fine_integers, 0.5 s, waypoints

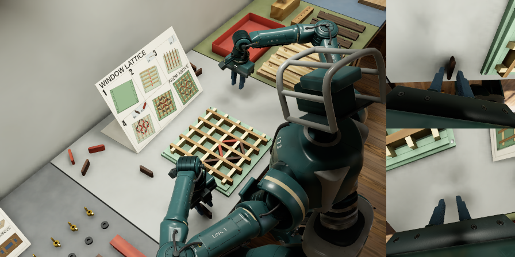R 465 -279 77, 0 0 -100, 100 -9 0, 27. L 252 245 39, -20 -10 -98, -18 -97 14, 30. Base. Camera -140 805 1161, 41 -53 -74, -80 -60 -1
46476,-27867,7731,-23142,-21224,-42,2702,25158,24520,3918,29939,-2951,-2854,3002,0,0,0

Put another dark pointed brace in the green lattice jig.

46484,-27862,7757,-23143,-21224,-48,2702,25137,24312,2437,29944,-2941,-2831,3002,-25,1,0
